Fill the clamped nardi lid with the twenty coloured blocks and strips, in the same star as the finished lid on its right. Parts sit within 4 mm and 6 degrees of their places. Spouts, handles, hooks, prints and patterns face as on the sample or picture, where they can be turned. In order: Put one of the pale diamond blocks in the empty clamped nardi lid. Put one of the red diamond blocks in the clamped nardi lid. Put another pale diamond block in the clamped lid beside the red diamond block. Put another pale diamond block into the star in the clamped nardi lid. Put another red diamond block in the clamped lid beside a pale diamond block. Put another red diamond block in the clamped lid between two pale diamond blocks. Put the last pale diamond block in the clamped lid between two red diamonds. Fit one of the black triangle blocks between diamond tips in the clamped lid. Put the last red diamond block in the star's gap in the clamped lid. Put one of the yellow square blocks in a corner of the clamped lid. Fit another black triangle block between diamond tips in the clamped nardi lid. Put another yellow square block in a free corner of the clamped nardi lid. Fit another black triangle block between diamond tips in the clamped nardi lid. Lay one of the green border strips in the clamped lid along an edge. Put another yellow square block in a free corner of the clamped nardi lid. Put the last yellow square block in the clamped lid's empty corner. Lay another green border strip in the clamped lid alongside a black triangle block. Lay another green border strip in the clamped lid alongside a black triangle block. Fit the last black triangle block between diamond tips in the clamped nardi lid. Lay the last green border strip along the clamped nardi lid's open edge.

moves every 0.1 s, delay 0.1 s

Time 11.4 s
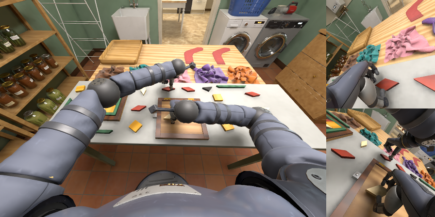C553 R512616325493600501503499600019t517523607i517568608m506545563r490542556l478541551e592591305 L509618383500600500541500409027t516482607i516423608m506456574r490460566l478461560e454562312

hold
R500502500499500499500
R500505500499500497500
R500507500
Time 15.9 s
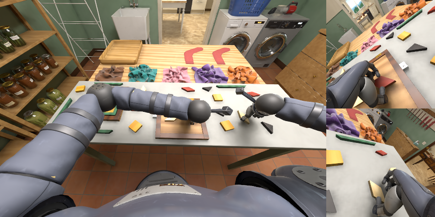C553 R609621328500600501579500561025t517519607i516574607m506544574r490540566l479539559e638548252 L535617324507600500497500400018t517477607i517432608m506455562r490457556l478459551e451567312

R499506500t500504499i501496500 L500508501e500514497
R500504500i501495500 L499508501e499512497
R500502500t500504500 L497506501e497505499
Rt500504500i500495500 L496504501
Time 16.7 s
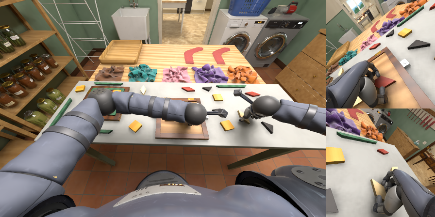C553 R609624328500600501579500561019t517523607i517568608m506544574r490540566l479539559e638549253 L534621325507600500497501400019t517477607i517432608m506455562r490457556l478459551e449572311

R499492500l501500497 L499499500t500504501i500496500
R496487499t500506499i501493498m500500497r500500497 L494489504500502500500t499504500i499494500m500501502r500501502l500501502
R492484499t500506498m500500497r500500497l501501498 L488480510500505500500t499502499m500502507r500502504l500501503
R482483497i501492497m500500497l501501498 L480484517500509501500t500500499i500498500m500502507r500503505
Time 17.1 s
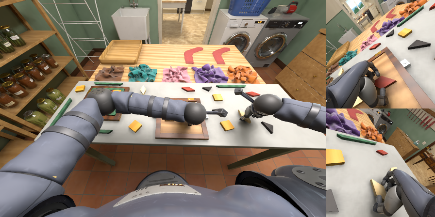C553 R608621328500600501579500561018t517524607i517569608m506544571r490540563l479539557e638548252 L533619325507600500496501400024t517480608i517428608m506455563r490457556l478459551e448571311

R472483496501499500500m500500497r500500497l500500498 L472492523500513501500m500501507r500501506l501501505
R461484495m500500497r500500497l500500498 L465498530500516501500m500500505e450490497
R453485494501498501500 L460499535500518501500m500500504r500500504l500500503e448487494
R447491493m500500497r500501497l500501498 L457499537501519501500l500500502
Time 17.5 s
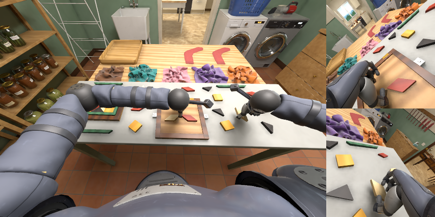C553 R597614326500600502579499561018t517524607i517568608m506544567r490540560l479540554e637553256 L522615335505600499478500402024t517480607i517426608m506457571r490459563l479460557e432566311

R447497492500498501500 L458500536501519501500r500500502l500500502
R455500494500498501500e480535539 L465499530501516500500m500500501
R464501495m500501498r500501499l500501499e482521534 L472499524500513500500r500500501
R468501495501499501500e483502534 L476500520500511501500
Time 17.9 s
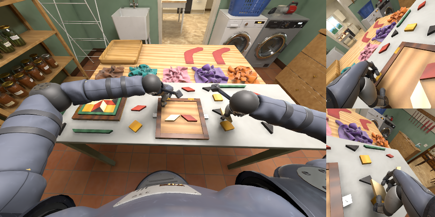C553 R576612323498600503577500564018t517524607i517568608m506544564r490541557l479541552e631569272 L505615349504600499453501412024t517480607i517426608m506457574r490459565l478460559e414563307

R467500495e483483540 L476500520501511501500l500501500
R466500495500499501500r499501499e479474543 L474500522501512501500
R464500495500499500500e474474545 L471500524501513500500
R460500494500498500500e464473548 L468500527501515500500
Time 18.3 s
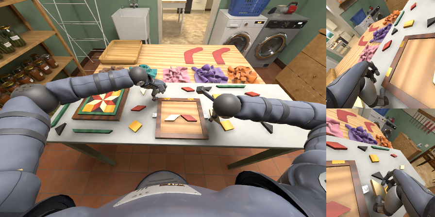C553 R562612321497600504576500565018t517524607i517568608m506545563r490542556l478541551e622565289 L494615359502600499439500421024t517480607i517426608m506457574r490460566l478461559e406561304

R453499493500498501500e451473551 L464502531501517501500
R449501493501498501500e444481548 L461506534501518501500
R451505493e443491540 L462511532501518501500
R459509494500499501500e451493529 L468513526502515501500
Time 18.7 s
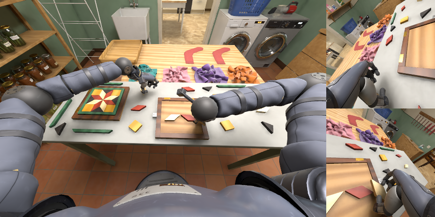C553 R543612319497600505574499567018t517524607i517568608m506545563r490542556l478542551e603555310 L480616372501600499422500437024t517480607i517426608m506457574r490460566l478461559e403562302

R470510495500499501500e463494519 L478512518501511501500
R482507497500499501500e476492511 L487507512501507501500
R493503498e490496504 L495503505
R499501499
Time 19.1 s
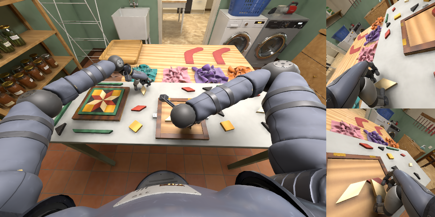C553 R529615317496600506574499568018t517524607i517568608m506545563r490542556l478542551e586552319 L470620380501600500413501452024t517480607i517426608m506457574r490460566l478461559e407566303

R500499500
L500500499500500500500
R500501500 L500502499
R500503500499500500500e499496500 L500504498
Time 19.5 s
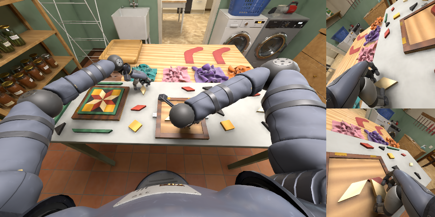C553 R529615317495600506574499568018t517524607i517568608m506545563r490542556l478542551e586551319 L469620381500600501412500452024t517480607i517426608m506457574r490460566l478461559e407566303

R500506500e497494501 L500506498
R500507500e497495502 L500507498
R500507500e498498501 L499507499t500496500i500506500
R500505502e499499501 L500503500
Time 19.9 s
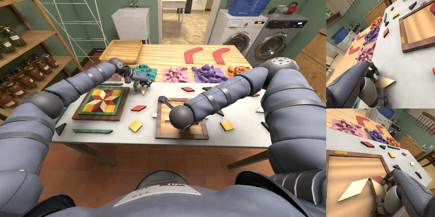C553 R529618317496600505574500568018t517524607i517568608m506545563r490542556l478542551e585551320 L469623380500600500412500452024t517480607i517426608m506457574r490460566l478461559e407568303

R499504503e499500501 L500502500t500495500
R499502503 Li501506500
R499501502t500503499i501496499 Lt500501500i500501500
R499501501t500501500i500499500 Lt500500499i500503498m500500499
